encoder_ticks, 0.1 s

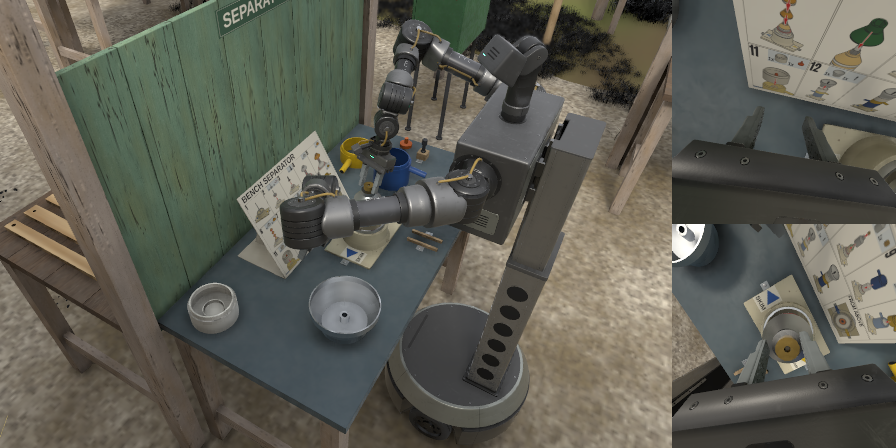R joints 110 -5 -101 111 -60 3 -47, 399 93 223, 9 25 -96, 97 -26 2, 43. L joints 94 50 -115 123 -63 -29 -20, 484 319 93, 34 1 -94, 2 -100 0, 54. Torso joints 718. Base. Camera -134 1179 1194, 37 -62 -69, -86 -52 0
3300,1992,894,3313,1368,2078,1510,43,3118,2616,736,3453,1331,1721,1818,54,718,0,0,2048

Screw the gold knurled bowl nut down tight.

3316,1980,865,3244,1395,2206,1138,43,3118,2616,736,3453,1331,1722,1818,54,718,0,0,2048
